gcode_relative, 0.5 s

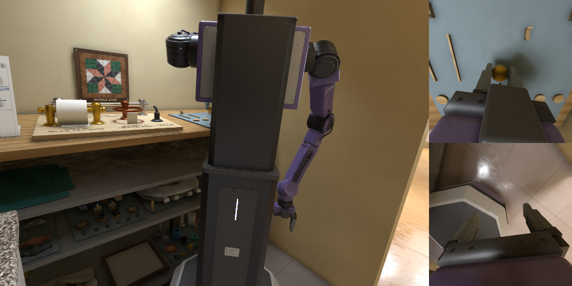R 199 -242 420, 0 0 -100, 0 -100 0, 94. L 685 193 913, 15 10 -98, 57 -82 0, 37. Base. Camera -774 35 1082, 96 7 -27, 10 -99 7

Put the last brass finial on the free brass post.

T2 G91 G1 X0.4 Y0.2 Z1.3 A0.0 B0.0 C0.0 S0.0
